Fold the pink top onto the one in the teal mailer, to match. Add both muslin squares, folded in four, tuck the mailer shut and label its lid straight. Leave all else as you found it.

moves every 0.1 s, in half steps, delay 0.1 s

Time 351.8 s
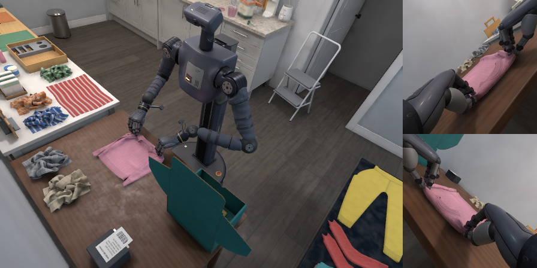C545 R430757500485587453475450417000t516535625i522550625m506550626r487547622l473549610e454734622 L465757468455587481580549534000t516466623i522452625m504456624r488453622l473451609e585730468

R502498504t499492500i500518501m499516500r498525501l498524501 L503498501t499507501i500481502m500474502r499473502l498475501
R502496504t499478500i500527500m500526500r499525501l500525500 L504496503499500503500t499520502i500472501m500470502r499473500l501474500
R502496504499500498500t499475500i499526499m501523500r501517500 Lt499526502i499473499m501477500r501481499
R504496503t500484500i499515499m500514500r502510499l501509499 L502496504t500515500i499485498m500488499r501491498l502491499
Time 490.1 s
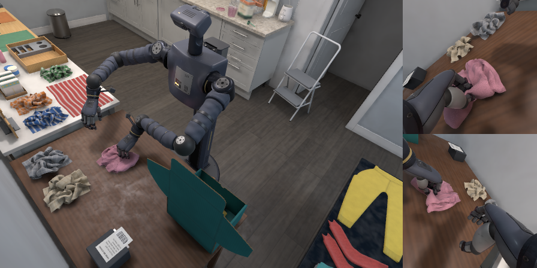C545 R380734490505600499487499401057t515511624i521583625m504583625r488583621l472585609e387696593 L420759461492600497567507574000t515457624i522443626m504446624r488455619l472449610e499695427

hold
L499508494
L497508495
L497508495
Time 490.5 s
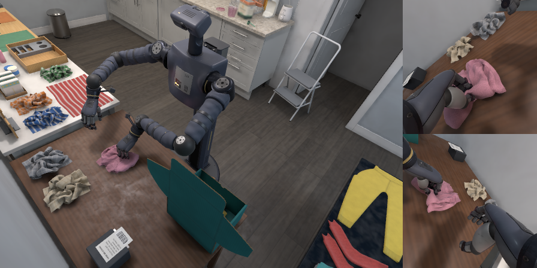C545 R380734490505600499487499401057t515511624i521583625m504583625r488583621l472585609e387696593 L420759460492600497567507574000t515457624i522443626m504446624r489455619l472449610e499695427

hold
L497508495
hold
hold
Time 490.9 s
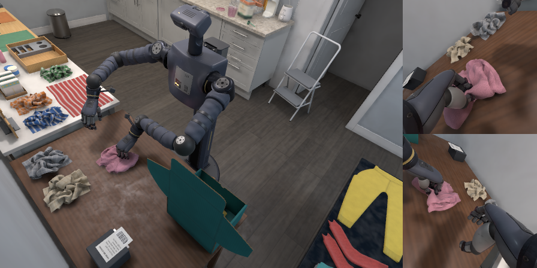C545 R380734490505600499487499401057t515511624i521583625m504583625r488583621l472585609e387696593 L420759460492600497567507574000t515457624i522443626m504446624r489455619l472449610e499695427

hold
L501496497500500500500
L500490496
L499484494498500501500
L500478496496500502500
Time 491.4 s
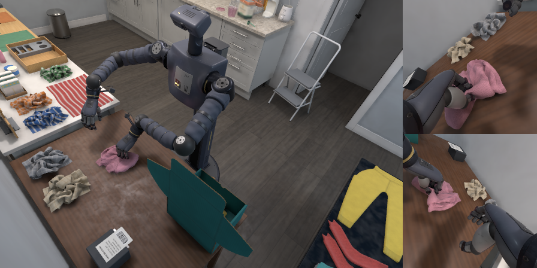C545 R380735490505600499487499401057t515511624i521583625m504583625r488583621l472585609e387696593 L420758460492600497567507574000t515456624i522443626m504446624r489455619l472449610e499694426

L498464496496500504500
L495454494494500505500
L494448492492500506500e494472492
L492452493490500507500e494472492
